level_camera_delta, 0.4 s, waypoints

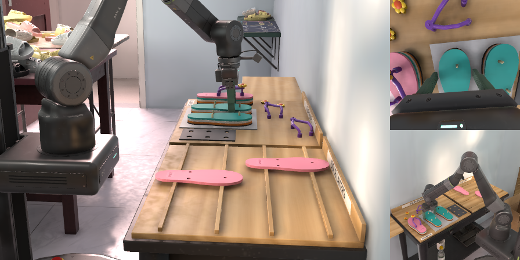R 114 416 1608, 7 100 -1, -10 -1 -99, 85. Base. Camera 459, 0 30 96, 100 1 0

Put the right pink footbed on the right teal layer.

R505475483500500500497 B500500500
